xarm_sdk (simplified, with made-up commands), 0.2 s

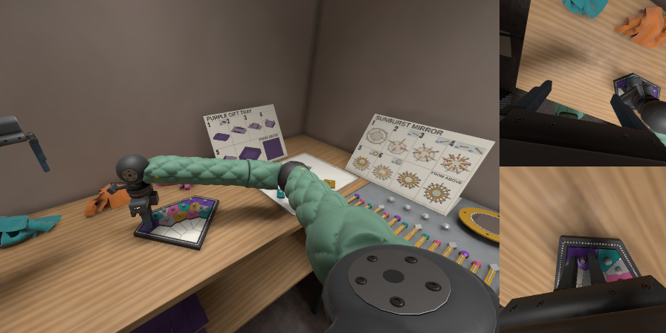R 736 -241 29, 0 0 -100, 81 -59 -1, 20. L 788 -10 294, 0 0 -100, 0 -100 0, 110. Base. Camera 125 -69 550, 59 -64 -49, -74 -68 1
right.set_servo_cartesian([736.3, -240.9, 29.1, -179.7, -0.1, 54.1])
right.set_gripper_position(158)
left.set_servo_cartesian([788.2, -9.5, 294.5, -179.9, 0.1, 0.0])
left.set_gripper_position(850)
base.move(0.0, 0.0, 0.0)

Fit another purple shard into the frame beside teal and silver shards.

right.set_servo_cartesian([736.0, -240.6, 31.8, -179.8, -0.1, 54.1])
right.set_gripper_position(205)
left.set_servo_cartesian([788.2, -9.7, 294.6, -179.8, 0.1, 0.0])
